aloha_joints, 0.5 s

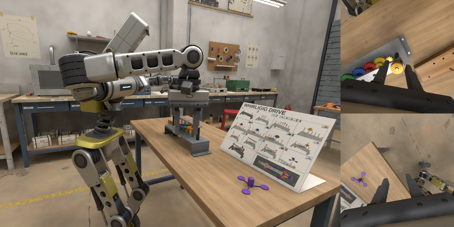R joints 110 51 -99 80 -79 99 -83, 499 -322 245, 0 0 -100, -93 -37 0, 43. L joints 124 84 -117 136 -83 93 -127, 291 304 167, 0 1 -100, -2 100 1, 40. Torso joints 406. Base. Camera 592 -812 407, -27 94 -22, 96 29 2
[2.163, 1.463, -2.037, 2.374, -1.446, 1.616, -2.218, 0.37, 1.921, 0.892, -1.728, 1.400, -1.379, 1.723, -1.440, 0.39, 0.406, 0.000, 0.000, 0.000]

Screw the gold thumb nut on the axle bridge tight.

[2.090, 1.454, -1.961, 2.366, -1.438, 1.625, -1.014, 0.37, 1.921, 0.891, -1.728, 1.400, -1.379, 1.723, -1.441, 0.39, 0.406, 0.000, 0.000, 0.000]
